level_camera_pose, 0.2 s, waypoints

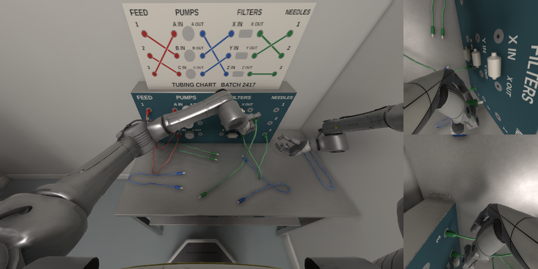R 420 570 494, -84 4 54, 0 100 -9, 17, tips 16 27 122, 18 74 123, 7 47 80, -11 44 71. L 255 405 486, 88 8 47, 16 -98 -14, 2, tips 18 -37 121, 19 -62 123, 7 -49 67, -11 -46 60. Base. Head 0 46. Camera 686, 0 72 69, 100 0 0
R605642374416504554500600491017t500500500i500500500m500500500r500500500 L564601371588508547516402486002t500500500i500500500m500500500r500500500 B500500500 E500500

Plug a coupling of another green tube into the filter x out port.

R605643374416504554500600492018t500500499m499500499 L564604379581501559503400497000t501484494i502516491r500499500 E498499
